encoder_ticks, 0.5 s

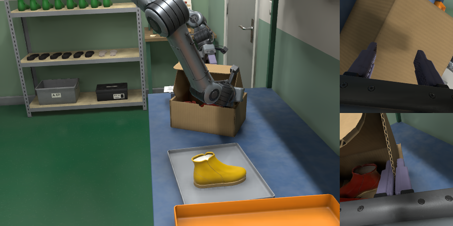R joints 48 47 -113 68 36 24 -108, 532 -228 162, 58 75 -32, 78 -62 -2, 6. L joints 55 22 -87 64 -37 22 -60, 507 -36 186, -4 -80 -60, -6 -60 80, 68. Torso joints 644. Base. Camera 0 -1460 653, 20 90 -39, 97 -23 -4
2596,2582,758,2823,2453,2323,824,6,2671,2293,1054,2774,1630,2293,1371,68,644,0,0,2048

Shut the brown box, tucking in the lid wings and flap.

2594,2581,759,2822,2453,2324,828,0,2663,2260,1040,2714,1639,2321,1351,68,644,0,0,2048
